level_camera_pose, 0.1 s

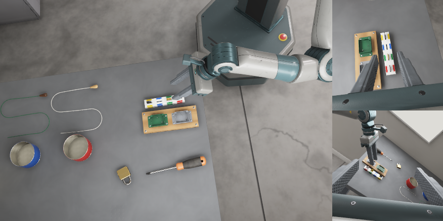R -138 844 673, 16 40 -90, -85 -41 -33, 128. L -68 1104 392, -58 81 -6, -11 0 99, 44. Camera 1214, -9 96 28, 100 9 0
R465711418516540410415459467128 L483776348442581494489500599044

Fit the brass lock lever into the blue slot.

R466711418516540410415459467128 L479781347459591495487500599044
